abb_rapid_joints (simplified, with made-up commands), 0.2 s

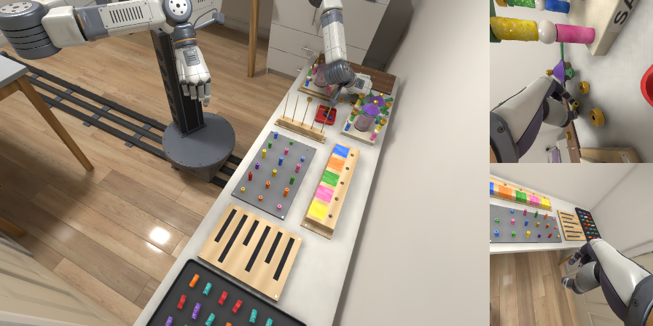R joints 97 54 -92 130 -122 91 -89, 485 -194 1010, 0 0 -100, 97 -26 0, 17, tips 15 24 125, 15 69 126, 6 43 74, -10 40 66, -22 39 60. L joints 80 37 -113 68 41 -86 65, 615 447 813, -37 60 -71, -85 -53 0, 1, tips 15 -35 124, 16 -59 125, 7 -44 67, -10 -40 59, -21 -40 54. Torso joints 676. Base. Camera 1014 -471 1517, -44 38 -81, 61 79 4
T_ROB_R: MoveAbsJ [96.7,53.9,-91.7,130.3,-121.7,90.8,-89.0], v10, fine, tool0;
T_ROB_R: g_MoveTo 17.5;
T_ROB_R: Set_thumb [15.2,23.9,124.7];
T_ROB_R: Set_index [15.2,69.3,125.5];
T_ROB_R: Set_middle [6.5,43.5,74.3];
T_ROB_R: Set_ring [-9.6,40.5,65.8];
T_ROB_R: Set_little [-21.7,39.3,59.8];
T_ROB_L: MoveAbsJ [80.0,36.9,-112.9,68.1,41.0,-86.0,65.0], v10, fine, tool0;
T_ROB_L: g_MoveTo 1.3;
T_ROB_L: Set_thumb [14.9,-35.2,123.8];
T_ROB_L: Set_index [16.1,-58.9,125.5];
T_ROB_L: Set_middle [6.6,-43.9,66.9];
T_ROB_L: Set_ring [-9.6,-39.8,59.3];
T_ROB_L: Set_little [-21.1,-39.7,53.7];
Set_torso [676.1];
Set_base [0.0,0.0,0.0];

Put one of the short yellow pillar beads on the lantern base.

T_ROB_R: MoveAbsJ [96.7,54.0,-91.7,130.4,-121.6,90.8,-89.0], v10, fine, tool0;
T_ROB_R: g_MoveTo 17.7;
T_ROB_R: Set_thumb [15.3,24.0,124.8];
T_ROB_R: Set_index [15.1,68.9,125.5];
T_ROB_R: Set_middle [6.3,43.2,73.9];
T_ROB_R: Set_ring [-9.6,40.6,65.8];
T_ROB_R: Set_little [-21.5,39.1,59.1];
T_ROB_L: MoveAbsJ [80.7,37.5,-112.6,69.3,41.1,-86.7,64.6], v30, fine, tool0;
T_ROB_L: g_MoveTo 0.0;
T_ROB_L: Set_thumb [15.9,-43.9,121.1];
T_ROB_L: Set_index [17.7,-49.0,122.3];
T_ROB_L: Set_middle [6.6,-43.9,64.0];
T_ROB_L: Set_ring [-9.6,-40.8,57.4];
T_ROB_L: Set_little [-20.9,-40.2,52.7];
Set_base [0.1,0.1,0.0];
